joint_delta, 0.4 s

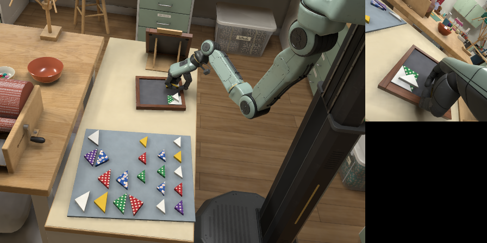R joints 58 13 92 32 -85 -57, 453 -370 38, 0 0 -100, 100 3 0, 1, tips 22 40 129, 25 68 131, 8 52 90, -13 49 80. Torso joints 671. Base. Camera 514 1056 1169, -6 -73 -68, -99 -4 13

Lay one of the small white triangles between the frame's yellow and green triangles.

R493487520497498509505t500497499i498507499m500500500r500499500 B500500500
